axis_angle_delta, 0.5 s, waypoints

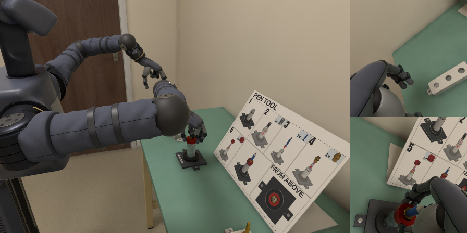R 558 -28 96, 0 1 -100, 90 -44 0, 32, tips 14 22 124, 25 69 125, 7 69 125, -10 43 56, -22 42 51. L 489 285 217, 0 0 -100, -100 1 0, 50, tips 15 -14 124, 24 -79 126, 6 -79 125, -10 -40 66, -21 -39 59. Base. Camera 252 -759 564, 28 86 -43, 95 -31 1

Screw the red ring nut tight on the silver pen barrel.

right position: 0.0 0.1 0.0; rotation: 0.00 0.00 -1.00 63.1; gripper: 1.7; thumb: 0.5 2.0 -0.5; index: -0.2 -1.1 -0.3; middle: -0.1 -0.8 -0.2; ring: 0.0 0.1 0.0; little: 0.1 -0.1 0.0
left position: 0.1 0.0 0.0; thumb: 0.0 0.0 -0.1; index: 0.0 0.0 0.0; middle: 0.0 0.0 0.1; ring: 0.0 0.0 -0.1; little: 0.0 0.0 0.0
base: 0.0 0.0 0.0
